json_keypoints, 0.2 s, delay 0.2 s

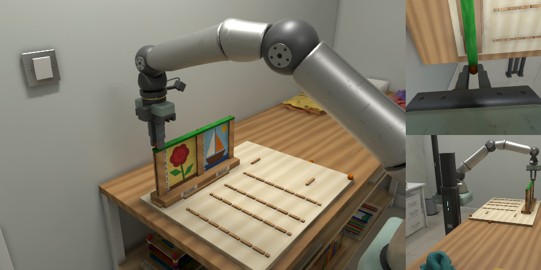R 175 -637 213, 0 0 -100, -2 100 0, 17. Base. Camera 667 26 593, -65 -64 -40, -70 72 -2
{"arm": {"points": [174.9, -637.6, 332.6, 175.6, -655.7, 212.6, 174.8, -618.9, 212.7]}, "base": [0.0, 0.0, 0.000]}

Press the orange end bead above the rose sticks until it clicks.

{"arm": {"points": [174.9, -637.5, 334.0, 175.8, -663.1, 214.0, 174.6, -611.3, 214.1]}, "base": [-0.1, 0.0, 0.000]}
